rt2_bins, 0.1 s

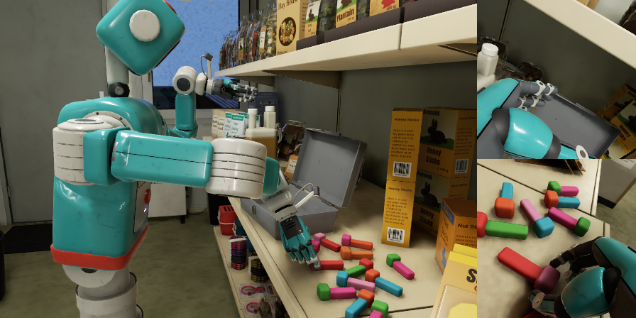R 416 -42 19, 49 13 -86, 2 -99 -14, 17, tips 10 12 82, 10 49 82, 4 29 49, -6 27 43, -14 26 39. L 291 277 324, 80 -57 -19, -56 -82 10, 63, tips 10 8 81, 14 -69 82, 3 -70 83, -8 -70 80, -19 -69 68. Camera 282 -655 340, -1 98 -21, 100 1 0

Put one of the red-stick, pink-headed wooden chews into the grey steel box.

0 128 128 128 128 128 128 193 128 123 129 128 134 129 128 128 129 128 128 129 128 128 129 128 128 128 128 128 128 0 128 128 128 128 128 128 128 128 128 128 128 128 128 128 128
